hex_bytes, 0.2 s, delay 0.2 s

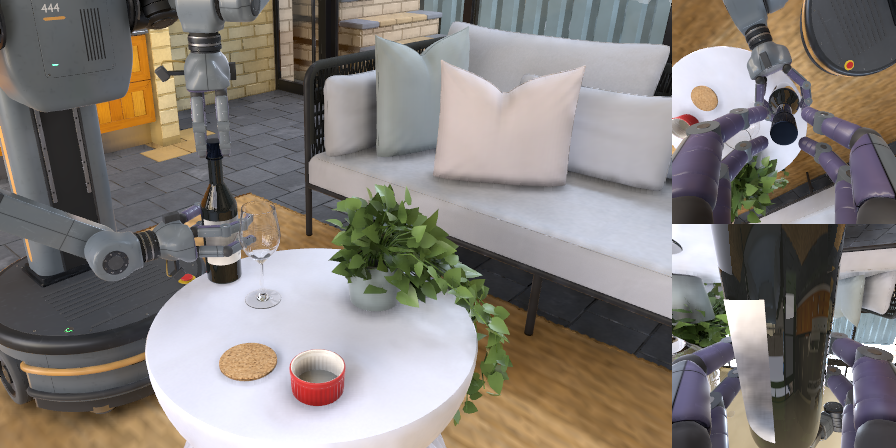R -207 557 1172, 83 -1 56, -56 0 83, 69, tips 22 -47 176, 22 41 175, -22 41 175, -22 -41 175. L -238 376 1150, 0 100 0, -18 0 98, 42, tips 22 31 176, 22 -30 176, -22 -30 176, -22 30 176. Camera 1137, 0 43 90, 100 0 0

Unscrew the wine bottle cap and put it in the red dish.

7FF80384B8008008007B08007F47FF8008008008008008008008008007FF800800800800800B8F800800800800800800800800800800800800
